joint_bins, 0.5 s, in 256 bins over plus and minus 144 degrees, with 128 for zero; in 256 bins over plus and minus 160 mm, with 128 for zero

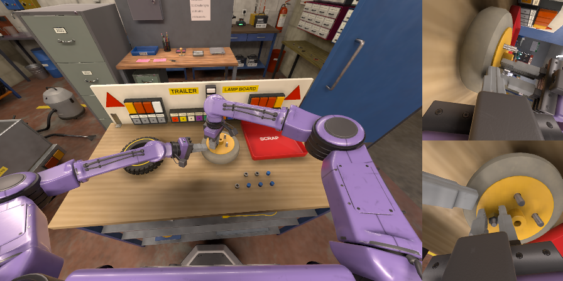R joints 102 15 76 76 -46 -99 28, 548 -21 75, 0 0 -100, 88 -48 0, 22. L joints 79 53 82 109 -51 -13 43, 538 27 67, 37 -85 -36, 14 -33 93, 0. Torso joints 735. Base. Head -1 48. Camera 127 -1 569, 67 -1 -74, -1 -100 0

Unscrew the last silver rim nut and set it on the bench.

124 129 133 129 125 124 101 0 128 128 128 128 128 128 128 0 128 128 128 128 128 128
